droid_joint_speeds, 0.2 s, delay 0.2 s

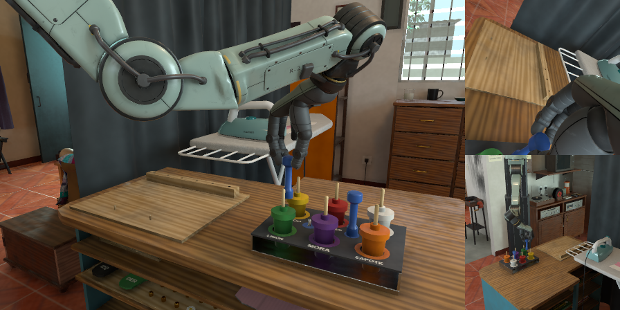R joints 8 34 75 40 -113 -89, 634 38 189, 0 0 -100, -10 100 0, 18, tips 20 37 149, 31 74 150, 9 74 150, -14 51 67. Torso joints 710. Base. Camera 251 -484 349, 42 87 -23, 90 -44 -1

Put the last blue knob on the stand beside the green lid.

[0.00, 0.31, -0.73, -0.14, 0.00, -0.73, 0.97, 0.000, 0.000, 0.000, 0.000, 0.000, 0.000, 0.000, 0.000, 0.000, 0.000, 0.000, 0.000, 0.000, 0.000, 0.000, 0.00]
